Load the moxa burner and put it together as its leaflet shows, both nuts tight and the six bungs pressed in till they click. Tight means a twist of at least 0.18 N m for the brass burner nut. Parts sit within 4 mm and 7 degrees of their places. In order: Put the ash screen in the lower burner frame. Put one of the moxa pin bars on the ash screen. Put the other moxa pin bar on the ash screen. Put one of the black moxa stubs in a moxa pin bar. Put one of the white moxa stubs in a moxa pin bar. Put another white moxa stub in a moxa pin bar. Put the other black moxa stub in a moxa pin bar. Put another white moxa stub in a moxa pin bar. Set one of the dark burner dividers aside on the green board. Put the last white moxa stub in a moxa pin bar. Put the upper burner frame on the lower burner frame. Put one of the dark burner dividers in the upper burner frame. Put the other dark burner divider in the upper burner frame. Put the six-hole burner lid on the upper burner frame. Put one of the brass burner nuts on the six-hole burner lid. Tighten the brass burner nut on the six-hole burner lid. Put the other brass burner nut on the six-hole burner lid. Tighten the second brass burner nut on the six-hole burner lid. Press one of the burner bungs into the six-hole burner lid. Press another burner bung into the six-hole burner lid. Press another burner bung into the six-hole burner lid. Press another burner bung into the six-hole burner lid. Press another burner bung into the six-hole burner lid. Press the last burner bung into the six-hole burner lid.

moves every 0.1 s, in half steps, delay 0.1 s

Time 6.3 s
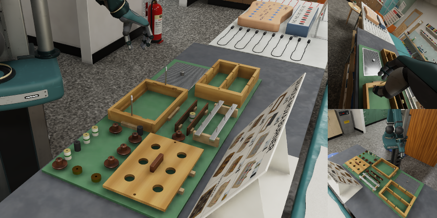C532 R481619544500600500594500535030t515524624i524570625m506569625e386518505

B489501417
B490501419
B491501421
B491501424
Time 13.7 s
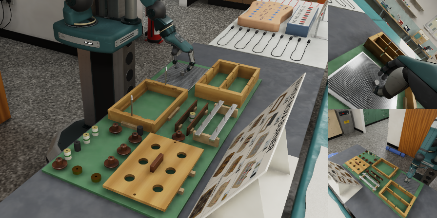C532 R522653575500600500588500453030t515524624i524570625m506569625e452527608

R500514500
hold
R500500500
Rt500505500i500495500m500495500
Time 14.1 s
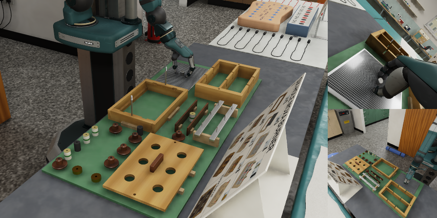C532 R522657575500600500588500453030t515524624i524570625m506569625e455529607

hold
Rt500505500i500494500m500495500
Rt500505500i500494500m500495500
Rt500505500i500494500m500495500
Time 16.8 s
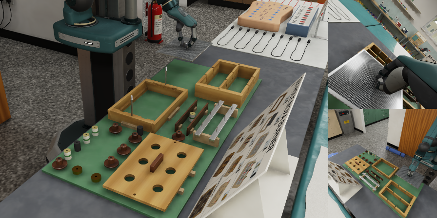C532 R524627574500600500588500453007t515535624i524557626m506557625e436519617

B534500499
B544500500
B553500500
B560500500
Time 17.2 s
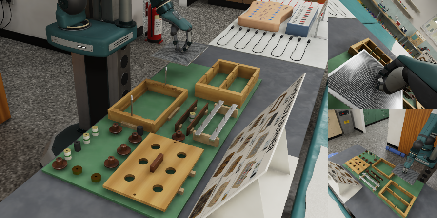C532 R518627562500600500588500453007t515535624i524557626m506557625e429519604

B564500500
B565500500
B564500500
B561500500
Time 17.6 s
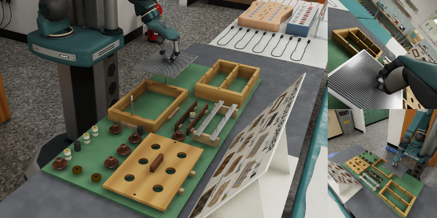C532 R505627538500600500588500453007t515535624i524557626m506557625e417519581

B555500500
R501500502500500500500 B548500500
B538500500
B528500500
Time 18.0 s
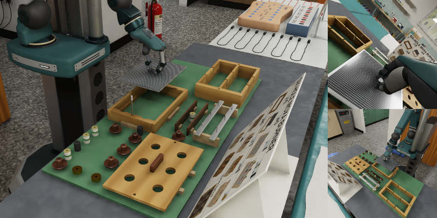C532 R494627516500600500588500453007t515535624i524557626m506557625e406519559

R501498502 B516500500
hold
hold
hold
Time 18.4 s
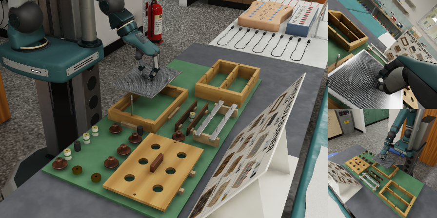C532 R491627509500600500588500453007t515535624i524557626m506557625e403519552

hold
R506512513501500498500
R511530524503500495500
R510558520
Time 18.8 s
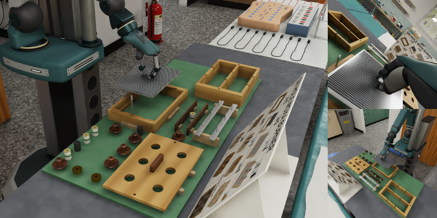C532 R491628510501600500588500453007t515535624i524557626m506557625e403519552

R505578511501500498500
R501572504
R499554502
R499528502
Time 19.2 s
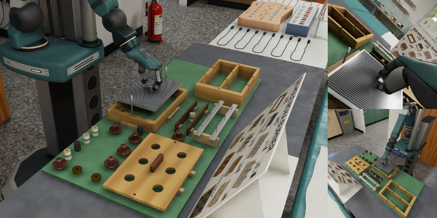C532 R493642513502600501588499453007t515535624i524557626m506557625e413523548

hold
hold
hold
R499508498502502499500
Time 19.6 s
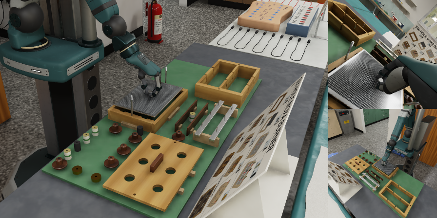C532 R493646513502600501588498453007t515535624i524557626m506557625e415524547

R499516498
R502518499
R500516500
R498510501
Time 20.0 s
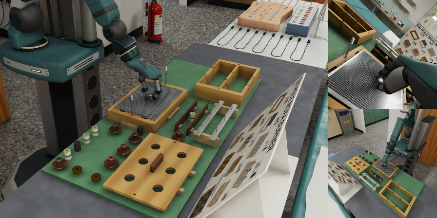C532 R493649513503600502588499452007t515535624i524557626m506557625e418525545

R500504500
R500500500
hold
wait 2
R500512500
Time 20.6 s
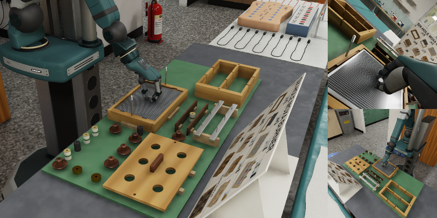C532 R493650513503600502588499452007t515535624i524557626m506557625e419526545

R500524500
R500522500
R500510500t500512496i499493498m500494498
Rt500504499i500498499m500498499
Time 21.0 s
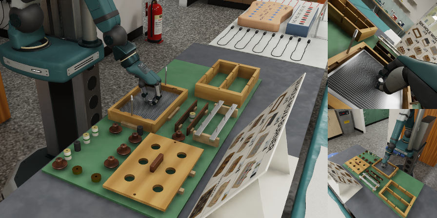C532 R493654513503600502588499452007t515535624i524557626m506557625e421528544

Rt500499500i500501500m500501500
Rt500497500i500503500m500503500
Rt500495500i500505500m500505500
Rt500492500i500508500m500508500
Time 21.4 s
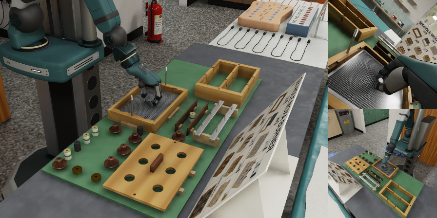C532 R493654513503600502588499452011t515534625i524559626m506559626e422528543

Ri499506500
Rt500494500m500503500
Rt500496500i500500499
hold
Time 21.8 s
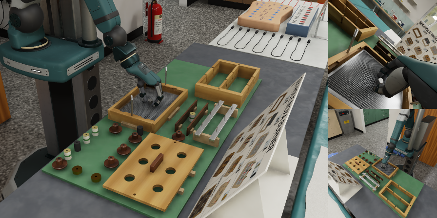C532 R493654513503600502588499452024t515527624i523566626m506566626e422528543

R500498500
R502480499
R509456496t500502499i500499500m500498499
R527442487i499500500m500499499
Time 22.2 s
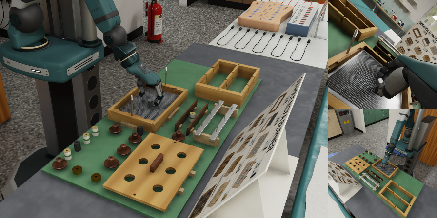C532 R493653513502600502588499452026t515525624i524565625m506566626e421527544

R547440475t500502500i500501500m500501500
R567454466499498502500t500500501i500502500
R579470461m501502501
R584486459498498501500
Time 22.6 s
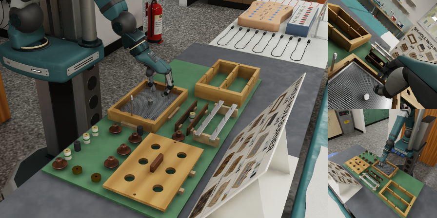C532 R502641508502600502588499453024t515527624i524566625m506566625e419526545

R586494458498498501500m500501500
R588498456498498501500
R588500456498498501500
R586500457
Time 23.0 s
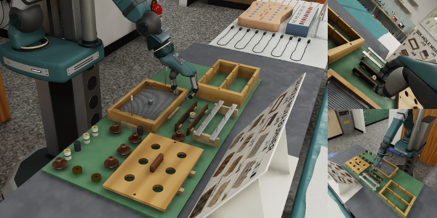C532 R521639499500600501589500454026t515526625i524567625m506567625e430534539

R580500460498498499500
R564500469
R544500478
R524498488
